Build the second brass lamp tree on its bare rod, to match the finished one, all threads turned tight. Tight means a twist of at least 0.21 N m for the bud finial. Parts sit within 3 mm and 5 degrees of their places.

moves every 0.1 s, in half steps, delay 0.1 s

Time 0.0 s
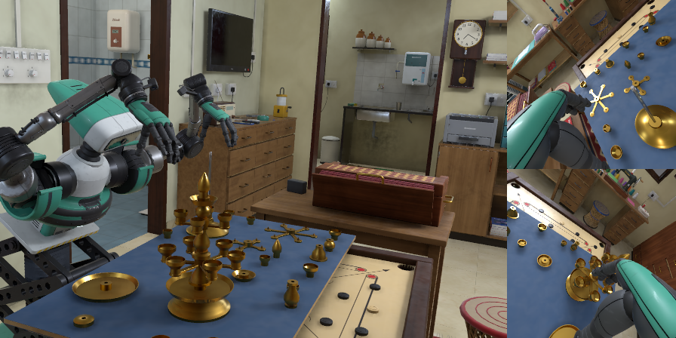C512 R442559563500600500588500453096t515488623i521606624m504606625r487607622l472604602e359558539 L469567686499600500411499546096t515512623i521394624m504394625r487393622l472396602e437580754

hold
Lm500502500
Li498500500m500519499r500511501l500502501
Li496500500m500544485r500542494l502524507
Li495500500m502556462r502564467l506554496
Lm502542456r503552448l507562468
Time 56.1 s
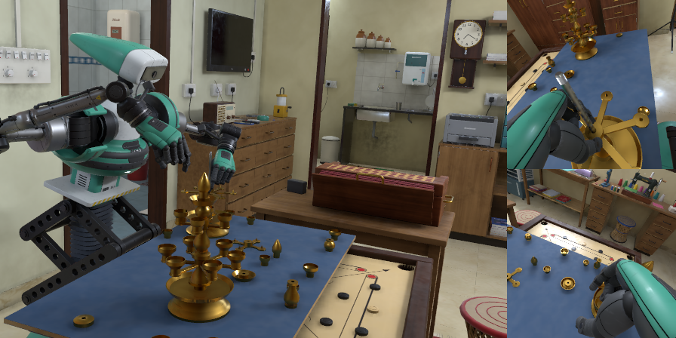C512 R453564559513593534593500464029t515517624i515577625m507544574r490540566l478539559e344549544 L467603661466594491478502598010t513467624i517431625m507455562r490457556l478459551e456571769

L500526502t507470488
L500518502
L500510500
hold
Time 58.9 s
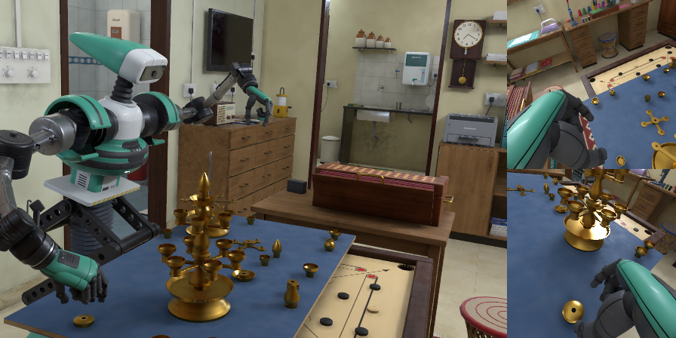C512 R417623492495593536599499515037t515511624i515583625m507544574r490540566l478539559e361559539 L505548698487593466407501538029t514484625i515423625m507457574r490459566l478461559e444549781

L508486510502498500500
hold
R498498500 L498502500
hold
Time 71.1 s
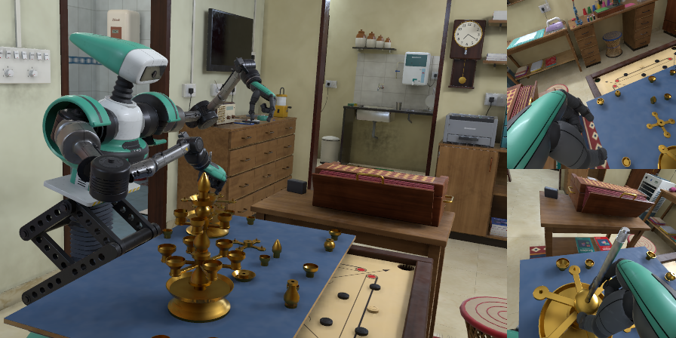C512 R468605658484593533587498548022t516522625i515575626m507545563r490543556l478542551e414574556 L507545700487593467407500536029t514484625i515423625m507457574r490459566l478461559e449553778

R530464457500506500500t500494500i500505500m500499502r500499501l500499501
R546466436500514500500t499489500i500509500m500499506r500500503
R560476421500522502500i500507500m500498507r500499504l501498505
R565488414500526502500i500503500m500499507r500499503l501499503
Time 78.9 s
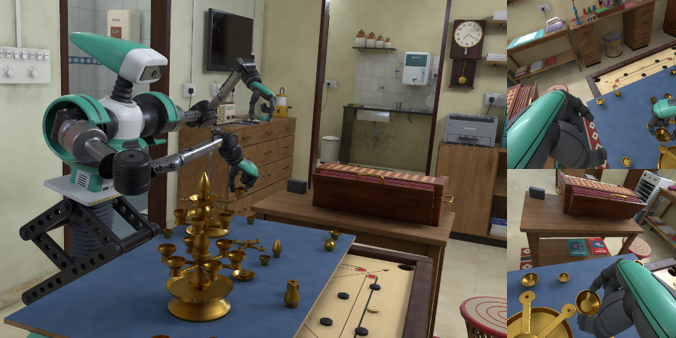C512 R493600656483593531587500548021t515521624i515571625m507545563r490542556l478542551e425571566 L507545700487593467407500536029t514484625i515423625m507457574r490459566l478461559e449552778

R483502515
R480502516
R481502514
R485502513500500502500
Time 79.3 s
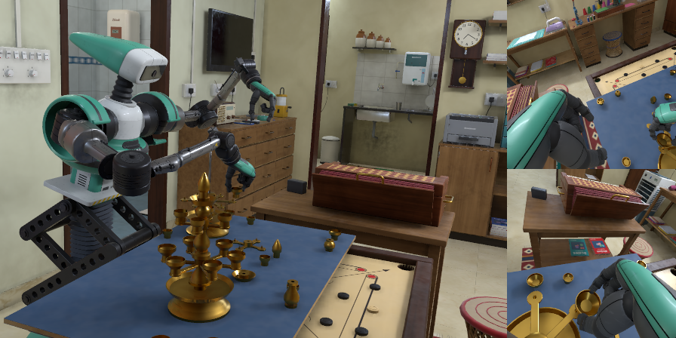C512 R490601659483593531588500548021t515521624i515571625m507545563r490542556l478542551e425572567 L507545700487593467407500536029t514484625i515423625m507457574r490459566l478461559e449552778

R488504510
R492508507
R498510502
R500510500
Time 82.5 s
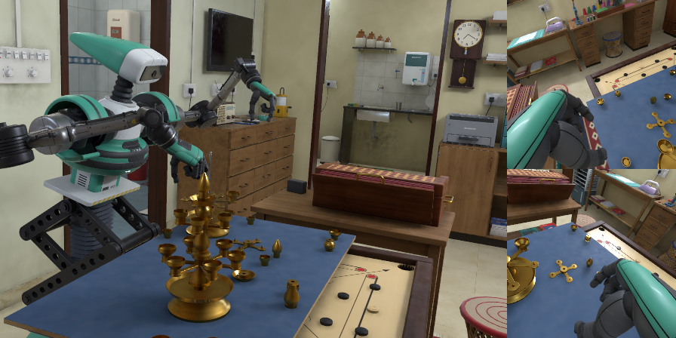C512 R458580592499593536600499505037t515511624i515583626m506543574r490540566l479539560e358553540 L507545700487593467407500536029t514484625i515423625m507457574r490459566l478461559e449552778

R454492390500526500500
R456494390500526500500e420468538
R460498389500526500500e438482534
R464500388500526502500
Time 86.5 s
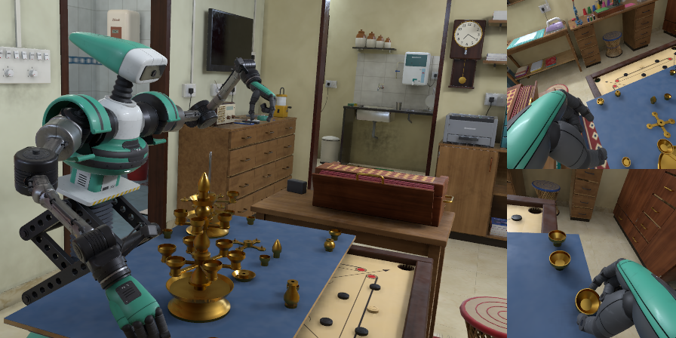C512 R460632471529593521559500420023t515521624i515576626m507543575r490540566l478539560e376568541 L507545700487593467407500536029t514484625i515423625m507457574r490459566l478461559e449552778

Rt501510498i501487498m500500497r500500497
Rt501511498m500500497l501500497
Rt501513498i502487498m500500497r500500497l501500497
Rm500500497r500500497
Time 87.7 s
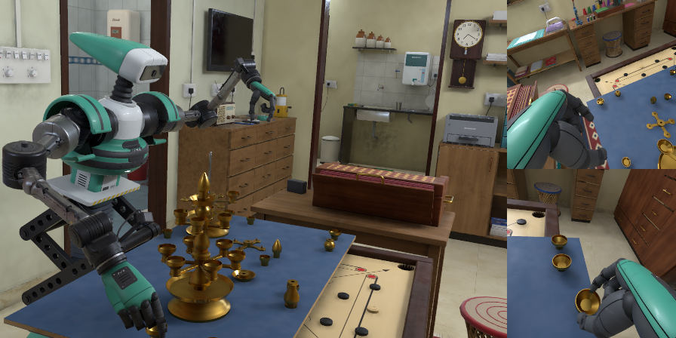C512 R457625474529593521561500421020t515522624i515572625m507543565r490540558l479540552e369565540 L507545700487593467407500536029t514484625i515423625m507457574r490459566l478461559e449552778

R427466564500480500500
R419474575502476500500t500514497m500501499r500502499l500501499
R416482578502472500500e411440524
R418488581502470500500
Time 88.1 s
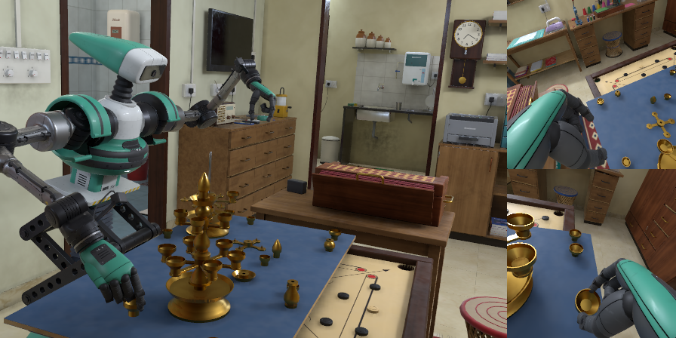C512 R442619488525594525572499430021t515522624i515572625m507545563r490541556l478541551e351553541 L507545700487593467407500536029t514484625i515423625m507457574r490459566l478461559e449552778

R425490586502468498500
R431490594502466500500
R447484603502464500500
R465482609502464500500
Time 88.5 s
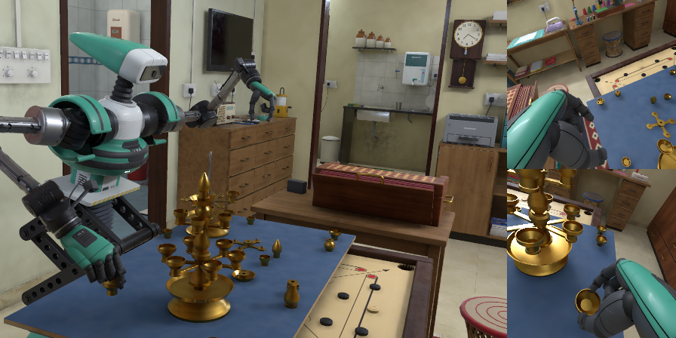C512 R427617506519594529585500447021t515522624i515572625m507545563r490542556l478541551e336543548 L507545700487593467407500536029t514484625i515423625m507457574r490459566l478461559e449552778

R484482613502464498500
R496480616502462498500
R508478616502460500500
R516476616502460500500
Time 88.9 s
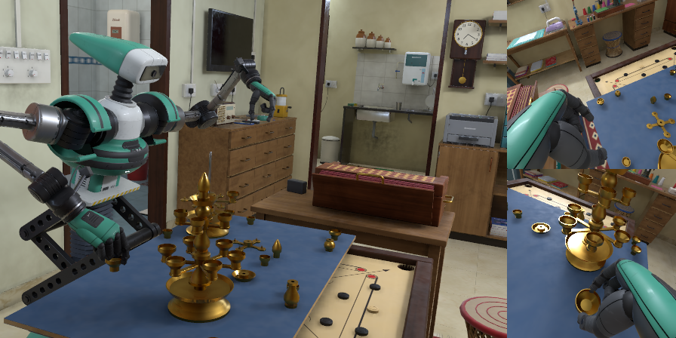C512 R424613529511594534595499470021t515522624i515572625m507545563r490542556l478541551e327538555 L507545700487593467407500536029t514484625i515423625m507457574r490459566l478461559e449552778

R525476614500460500500
R529476613500460500500
R536476610502462500500
R540476609502462500500
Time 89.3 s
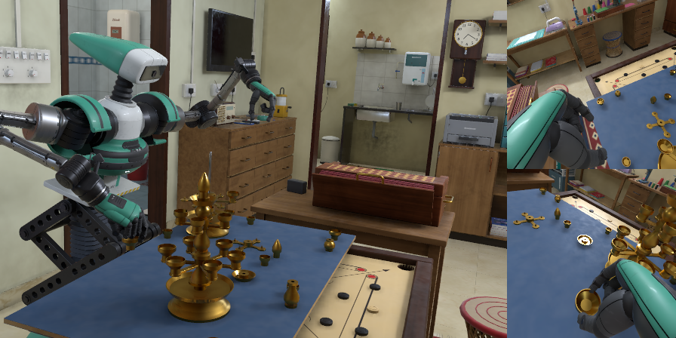C512 R429609552501594535600500497021t515522624i515572625m507545563r490542556l478541551e327538555 L507545700487593467407500536029t514484625i515423625m507457574r490459566l478461559e449552778

R542476609500462500500
R545476608500462500500
R549476606502462498500
R551476605502462498500
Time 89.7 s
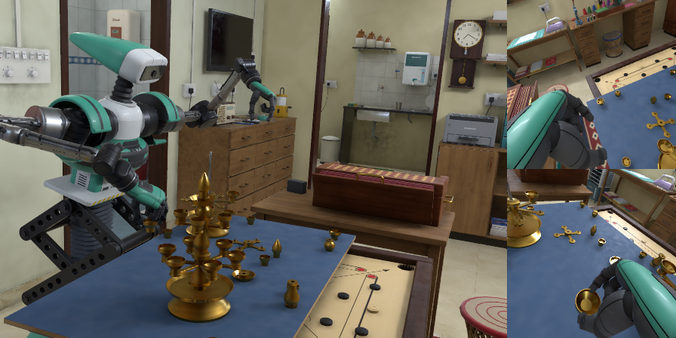C512 R437604574491594534597500523021t515522624i515572625m507545563r490542556l478541551e335541549 L507545700487593467407500536029t514484625i515423625m507457574r490459566l478461559e449552778

R551478605500464500500
R549478604500466500500
R549478604500468498500
R549480604500468498500
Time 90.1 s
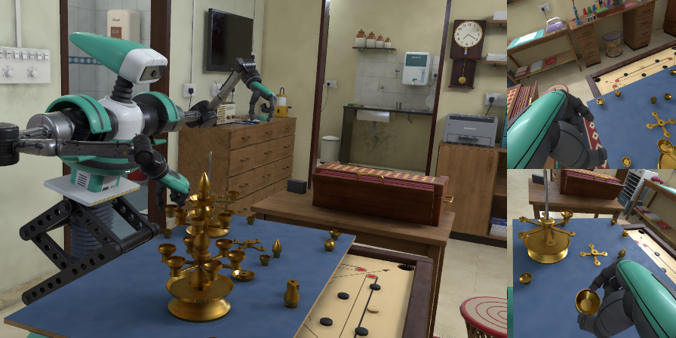C512 R448600595483593532588500547021t515522624i515572625m507545563r490542556l478541551e353553541 L507545700487593467407500536029t514484625i515423625m507457574r490459566l478461559e449552778

R549482606500470500500e633554500
R549484608500472500500e633540510
R547486608500472498500
R545492608500474498500
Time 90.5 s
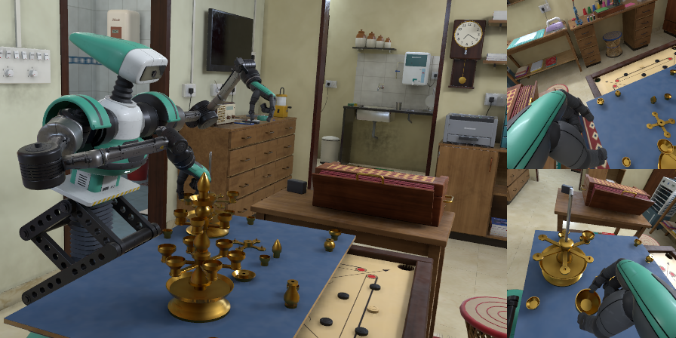C512 R458596616477593527577500564021t515522624i515572625m507545563r490542556l478541551e379564540 L507545700487593467407500536029t514484625i515423625m507457574r490459566l478461559e449552778

R538500600500478498500
R530508588500484498500
R517520563500490500500
R506526540
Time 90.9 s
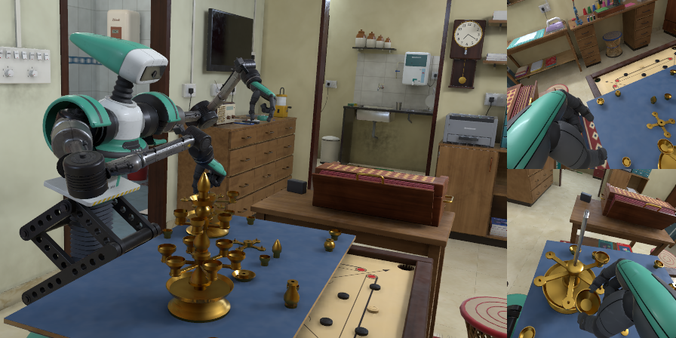C512 R465597636473593524566500575021t515522624i515572625m507545563r490542556l478541551e402570548 L507545700487593467407500536029t514484625i515423625m507457574r490459566l478461559e449553778

R500518518
R499506506500500498500
hold
hold
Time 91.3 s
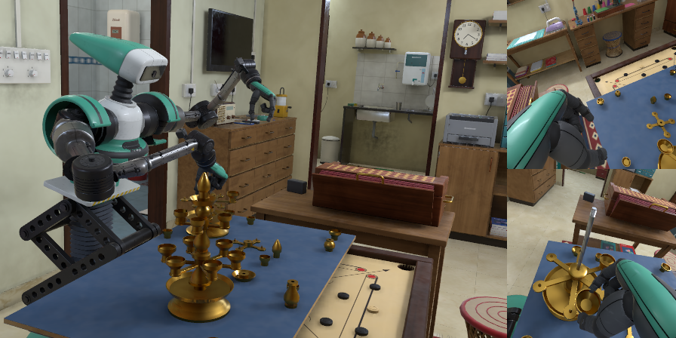C512 R465600639473593523565500576021t515522624i515572625m507545563r490542556l478541551e406572550 L507545700487593467407500536029t514484625i515423625m507457574r490459566l478461559e449553778

R485502503502500500500
R472504506
R470506506502500500500
R477506503502500500500
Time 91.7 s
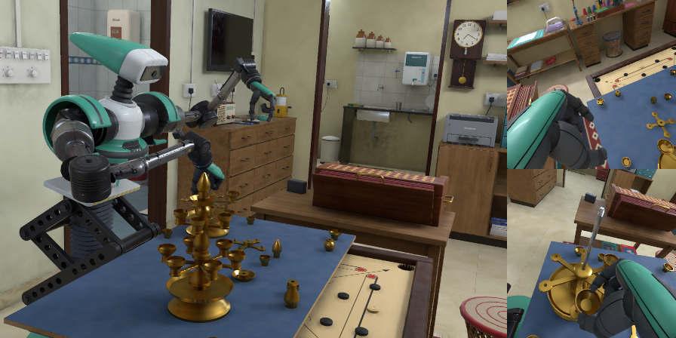C512 R462601640473593524565500576021t515522624i515572625m507545563r490542556l478541551e404573550 L507545700487593467407500536029t514484625i515423625m507457574r490459566l478461559e449553778

R487508503502500502500
R496510501
R500510500
R500510500e497496497
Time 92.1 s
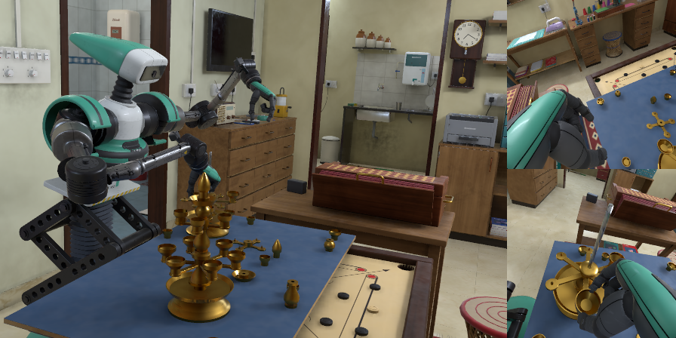C512 R460603641472593525565500576021t515522624i515572625m507545563r490542556l478541551e402574549 L507545700487593467407500536029t514484625i515423625m507457574r490459566l478461559e449553778

R500508500
R500508500
hold
hold
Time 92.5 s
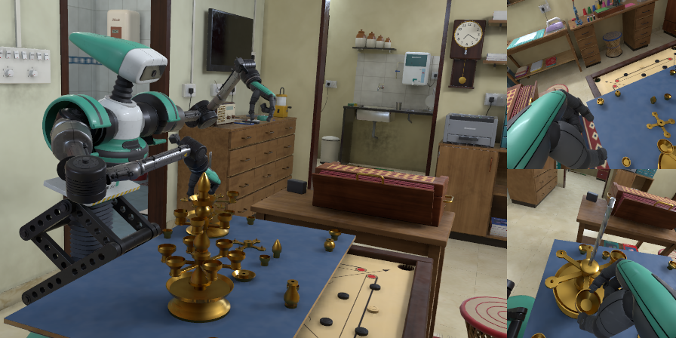C512 R460605641472593525565500576021t515522624i515572625m507545563r490542556l478541551e402573549 L507545700487593467407500536029t514484625i515423625m507457574r490459566l478461559e449552778

hold
Rt501507499i501493499 L493504474t501505500i500495500
R500498500t500499500i500499500 L486514448500504500500t501506500i500494500
R500498498i500501500 L479540434500514500500
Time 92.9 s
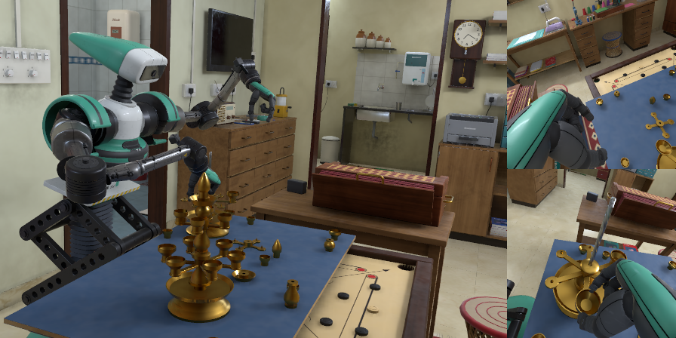C512 R460605641472593525565500576022t515522624i515573625m507545563r490542556l478541551e402573549 L506546697487593467407500536032t515486625i515421626m507457574r490459566l478461559e450553777

R501494496t500499500i500502500 L474566441500526500500
R503476486t500499500i500502500 L471588463500534500500
R504456472500504500500t499500500i500499500 L474594486498538500500
R503440449500514500500t500497500i500502500 L479592504498538500500
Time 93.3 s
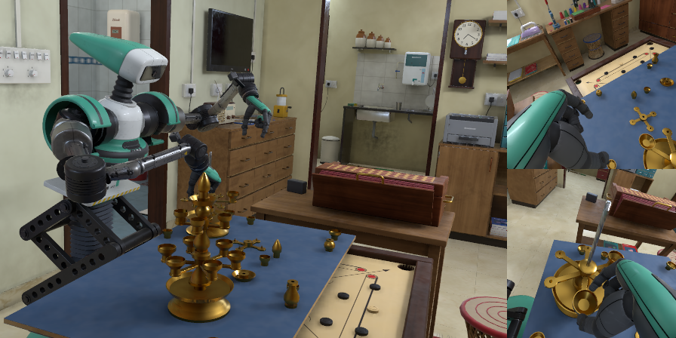C512 R460602639472593525565499576024t515520624i515575626m507545563r490542556l478541551e402573549 L501560687481594470415500553037t515489625i515417625m507457574r490459566l478461559e450556777

R500432433500524500500t500497500m500499504r500500503l500500502 L483586511498538500500
R496428422500532500500t500497500m500499506r500499504l500499503 L486582517500538500500
R495432419500536500500m500500506r500497505l501498506 L488582520500538500500
R492438421498536500500m500500506r500499506 L487582522500540498500
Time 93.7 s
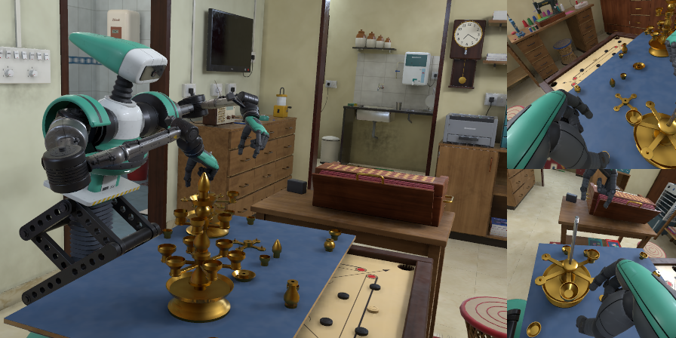C512 R460588625478593530578499562027t515518624i515577626m507544567r490541559l478541553e393566543 L497577689473593476433500574037t515489625i515417625m507457574r490459566l478461559e440545782

R491444425498538502500m500500505l500500503 L487582524500540498500
R491446427500538502500m500499504r500501503l500500502 L485584523500540500500
R491448429500538502500r500500502l500500502 L483588521500538500500
R490452430500538500500m500500501 L481592521500538500500
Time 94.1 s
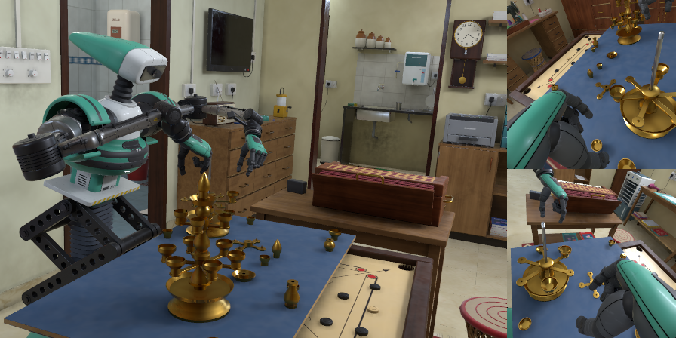C512 R459577610486593534592499539028t515517624i515577626m507544573r490541564l478540558e378559539 L494595694468593484456500590037t515489625i515417625m507457574r490459566l478461559e440546782

R490454430500538500500 L481596523500538500500
R491452429500538500500r500500501l500500501 L480592518500534500500
R491452429498538502500 L481584514500528498500
R489454428498538502500 L482566508502516498500
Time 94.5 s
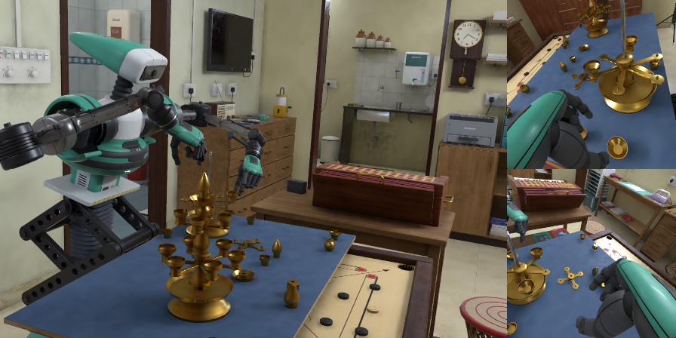C512 R457567596496593537599499513028t515517624i515577626m507544574r490540566l478539559e366553539 L490613699465593492479500598037t515489625i515417625m507457574r490459566l478461559e443553781

R487452426500538500500 L485548505
R486450421500538500500 L489526502500502500500
R487448417498536500500
R488446414498536502500
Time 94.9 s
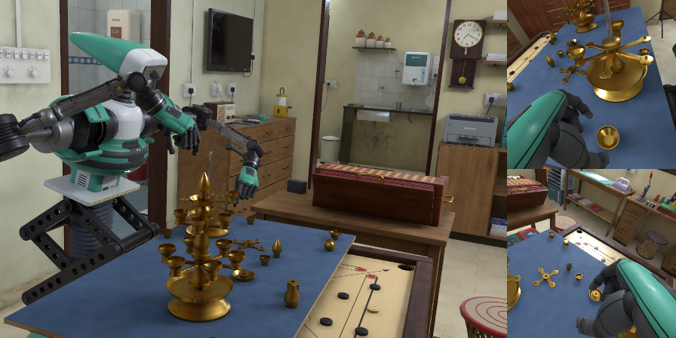C512 R455557580506593536599499486028t515517624i515577626m507544574r490540566l478539560e357550540 L487622700465593494485500599037t515489625i515417625m507457574r490459566l478461559e444556780

R486446411500534502500
R487448417500526500500
R488456432498516500500
R494474460
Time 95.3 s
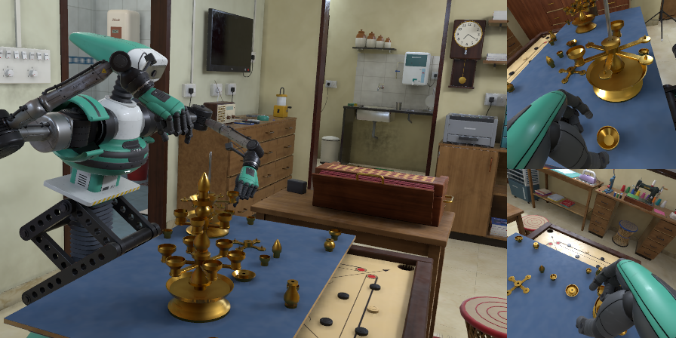C512 R453546563513593534594499466028t515517624i515577626m507544574r490540566l478539560e353548541 L487622700464593494485500599037t515489625i515417625m507457574r490459566l478461559e444556780

R499490485
hold
R500500502500500500500
hold
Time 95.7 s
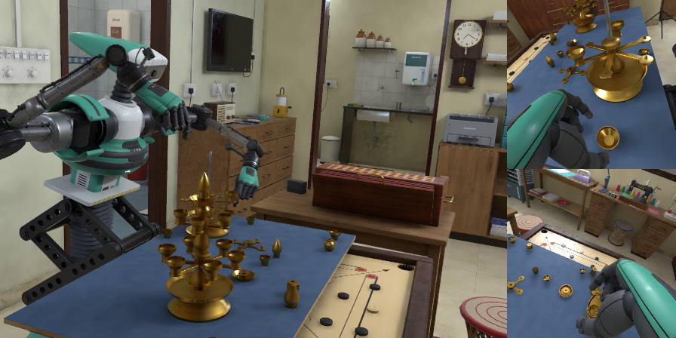C512 R452544559513593533593499464028t515517624i515577626m507544574r490540566l478539560e354548541 L487622700464593494485500599037t515489625i515417625m507457574r490459566l478461559e444556780

R498500500 L494508501500498500500t500498500
L484524501500496500500t500494500i500505500r500500499
L477536501500494500500t500497500i500502500r500501500
L481534502500494500500t500498500i500502500
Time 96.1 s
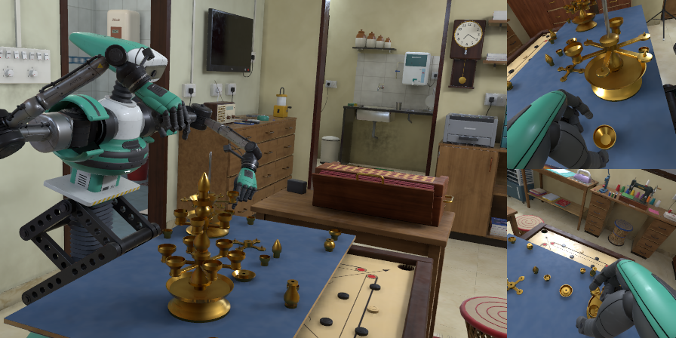C512 R452544559513593533593500464028t515517624i515577626m507544574r490540566l478539560e354548541 L485625700464593494483500599033t515486625i515419626m507457574r490460566l478461559e443555781

L487528501t500493499i500507499m500500498r500500499l501499499
L492524498500498500500t500497500i500505500m500499500r500499500l501500500
L494516499500498500500t500496500i500505500
L498508500t500497500i500499500r500500501l500500501
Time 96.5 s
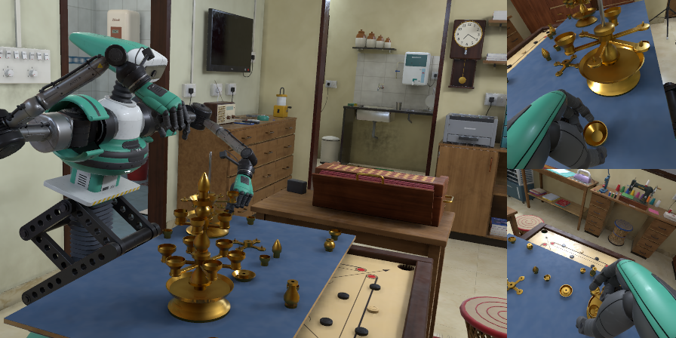C512 R452544559513593533593500464028t515517624i515577626m507544574r490540566l478539560e354548541 L483631699465593493480500598026t515482624i515424625m507456573r490460566l479461559e443555781

Lt500496500
Lt500496500
L500500500t500496500
Lt499500500
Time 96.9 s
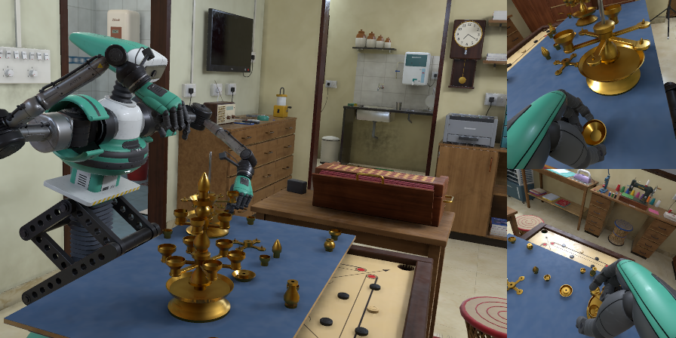C512 R452544559513593533593499464028t515517624i515577626m507544574r490540566l478539560e354548541 L483631700465593493480500598024t516478625i515423625m507456574r490460566l479461560e443555781

Lt500495499i501505500r500500499l500500499
L500500500t500490498i501511499m500500497r500500497l500500497
Lt501486497i501514498l501500497
Lm500500497r500500497
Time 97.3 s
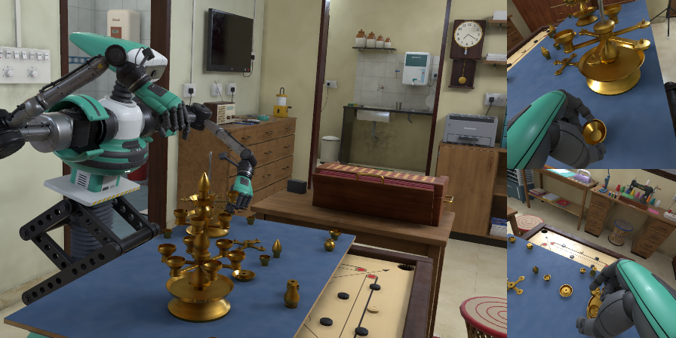C512 R452544559513593533593499464028t515517624i515577626m507544574r490540566l478539560e354548541 L483632700465593493480500598021t515476624i516426625m507456572r490460565l479461558e443555781

Lt501486497i501514498m500500497r500500497l501499497
L500498500m500500497r500500497
L500488500m500500497r500500497
L500474500i501514497m500500497r500500497l500500498
